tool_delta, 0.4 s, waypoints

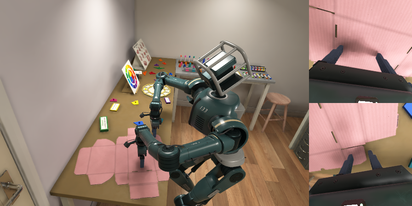R 38 888 1050, 1 100 -8, -13 8 99, 45. L -36 892 826, -1 100 1, -14 -1 99, 100. Base. Camera 916, 2 52 85, 100 -5 0

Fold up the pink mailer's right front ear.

R500500500 L500500512 B500500500
